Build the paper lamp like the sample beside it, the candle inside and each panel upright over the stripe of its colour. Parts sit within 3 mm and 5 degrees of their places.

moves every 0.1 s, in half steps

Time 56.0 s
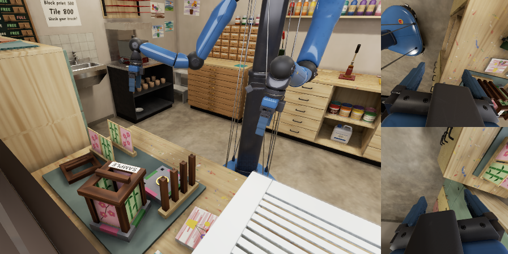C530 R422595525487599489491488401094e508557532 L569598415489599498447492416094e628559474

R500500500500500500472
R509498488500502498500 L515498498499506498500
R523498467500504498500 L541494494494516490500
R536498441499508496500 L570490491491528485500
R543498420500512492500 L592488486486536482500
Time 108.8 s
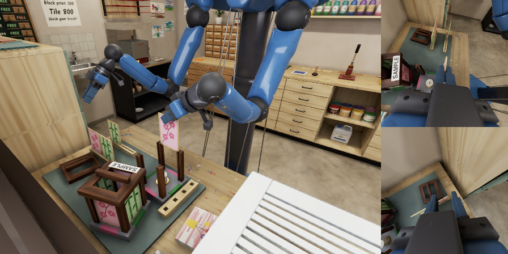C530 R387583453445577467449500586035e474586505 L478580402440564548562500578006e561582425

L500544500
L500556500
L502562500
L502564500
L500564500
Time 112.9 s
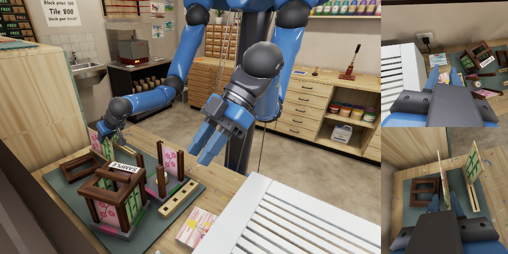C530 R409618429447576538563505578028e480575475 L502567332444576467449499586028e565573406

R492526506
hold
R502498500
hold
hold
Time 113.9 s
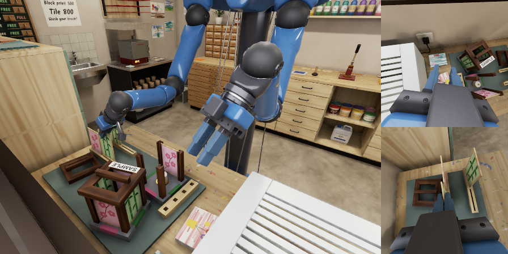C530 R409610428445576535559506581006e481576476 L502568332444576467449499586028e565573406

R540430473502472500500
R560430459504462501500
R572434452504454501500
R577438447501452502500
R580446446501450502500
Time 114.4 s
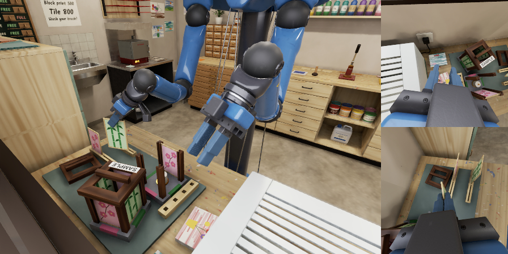C530 R428591416435575511522504597006e491580478 L502568332444576467449499586028e565573406

R582448444501448502500
R585450443503446503500
R585452441503446503500
R587456441501446502500
R589460440500444502500
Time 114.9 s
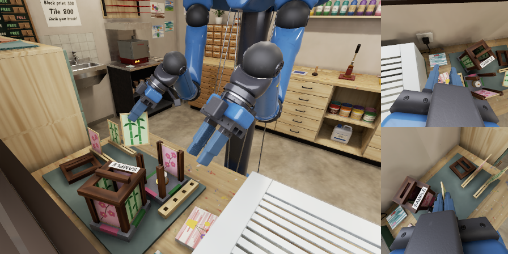C530 R452578399436573478469502595006e500581477 L502567332444576467449499586028e565573406

R593466441500442502500
R595470443501444502500
R594478445500446502500
R591486449500450502500
R572500460500462502500
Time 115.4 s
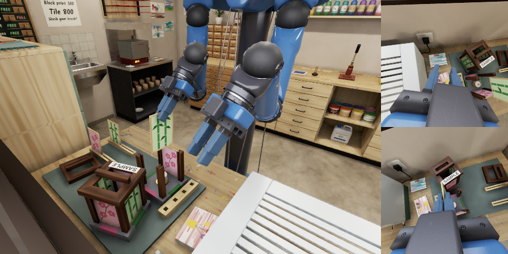C530 R478572384453572449427500568006e507581476 L502567332444576467449499586028e565573406

R550512475500474500500
R526520488498486500500
R507520496
R500512502
R500502502
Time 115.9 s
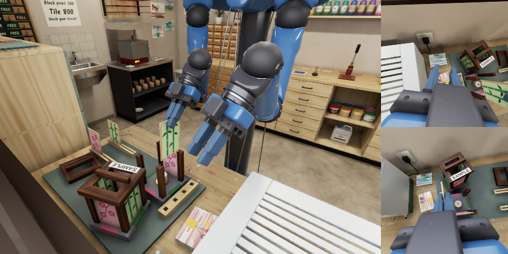C530 R482576382457572445421501561006e509582478 L502567332444576467449499586028e565573406

hold
hold
R499508498
R497514497502502500500
R498514500
R501512502
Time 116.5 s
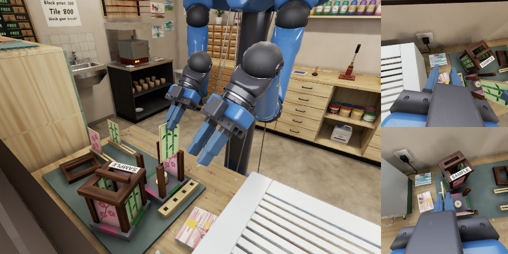C530 R482578381457572446422500562006e509583478 L502567332444576467449499586028e565573406

R503512505
R501510502
R495510495505500495500
R490508489511500490500
R492502492508500494500
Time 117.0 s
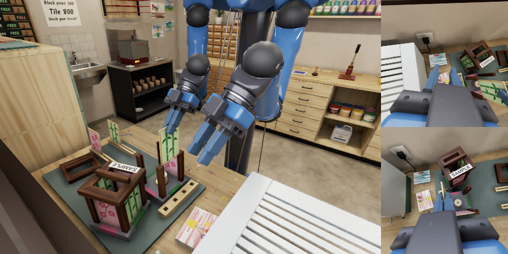C530 R481581381459575449422500562006e508582477 L502567332444576467449499586028e565573406

hold
hold
hold
hold
hold
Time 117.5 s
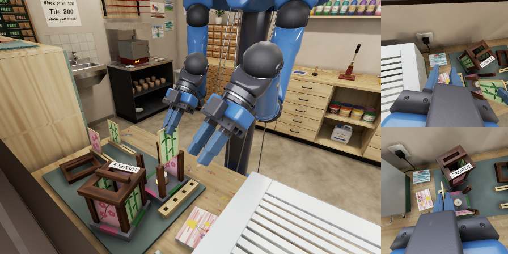C530 R481581380460576449422500562006e508581476 L502567332444576467449499586028e565573406

R500522500
R500544500
R500556500
R502562500
R501564502
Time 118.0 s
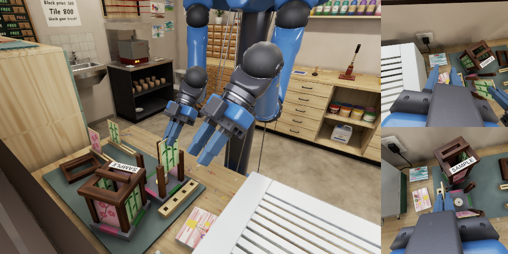C530 R481593380460576449422500562006e508584481 L502568332444576467449499586028e565573406

R500562502
R500564500
R500562500
R500552500
R500540500500500500522
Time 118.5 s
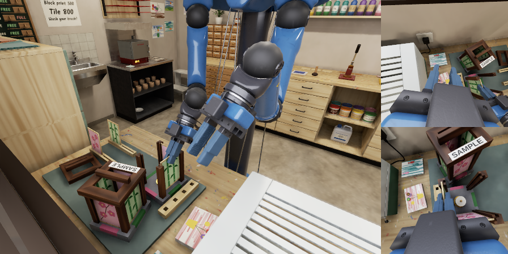C530 R481610380460576449422500562006e508587487 L502568332444576467449499586028e565573406

R501522502
hold
hold
hold
hold
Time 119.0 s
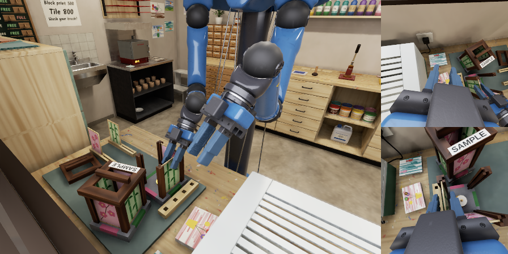C530 R481613380460576450422500562028e508588488 L502567332444576467449499586028e565573406

R500496500
R504476507
R511454515
R511448521500504500500
R502450525500510500500
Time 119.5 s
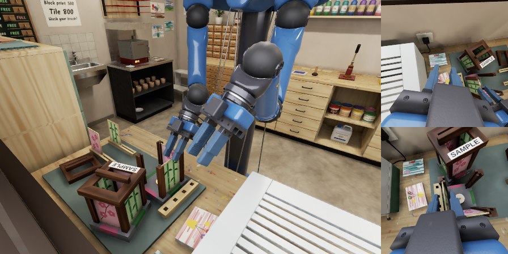C530 R483605383459576450422500563028e509588488 L502568332444576467449499586028e565573406

R472462536500522498500
R439476546500536498500
R411484550500546500500
R397484548498550500500
R390484544498552500500
